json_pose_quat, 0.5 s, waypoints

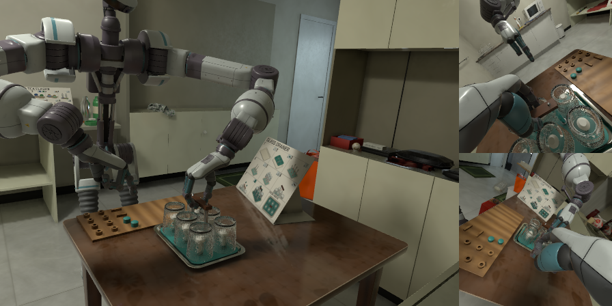R 567 -132 194, 0 -1 -100, -1 100 -1, 0, tips 44 96 117, 40 136 150, 7 50 80. L 607 144 153, -2 0 -100, -4 100 0, 18, tips 22 -39 153, 33 -77 154, 10 -77 154. Base. Camera 1494 -330 572, -81 53 -24, 53 85 7
{"right": {"position": [0.567, -0.132, 0.194], "rotation": [0.002, -0.007, 1.000, -0.004], "gripper": 0.000, "thumb": [0.044, 0.096, 0.117], "index": [0.040, 0.136, 0.150], "middle": [0.007, 0.050, 0.080]}, "left": {"position": [0.607, 0.144, 0.153], "rotation": [0.008, 0.020, -1.000, 0.000], "gripper": 0.018, "thumb": [0.022, -0.039, 0.153], "index": [0.033, -0.077, 0.154], "middle": [0.010, -0.077, 0.154]}, "base": [0.000, 0.000, 0.000]}

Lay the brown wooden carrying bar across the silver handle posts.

{"right": {"thumb": [0.044, 0.095, 0.117]}, "left": {"position": [0.622, 0.141, 0.153], "rotation": [0.006, 0.020, -1.000, 0.000], "gripper": 0.003, "thumb": [0.024, -0.067, 0.143], "index": [0.031, -0.065, 0.150], "middle": [0.009, -0.065, 0.149]}}
